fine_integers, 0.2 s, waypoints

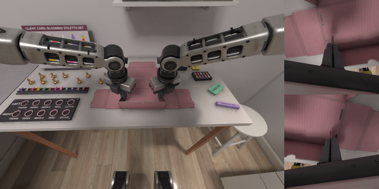R 439 -88 63, 14 0 -99, 40 -91 6, 2. L 438 85 64, 13 0 -99, -40 -91 -6, 2. Base. Head 0 50. Camera 116 0 452, 64 0 -77, 0 -100 0
43865,-8752,6295,30392,6414,2063,199,43824,8480,6350,-30386,6459,-2055,198,0,0,0,-10,8740

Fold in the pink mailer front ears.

42906,-7254,5991,28293,12245,1917,0,43029,6996,6096,-28205,12304,-2025,0,2,0,2,-11,8725
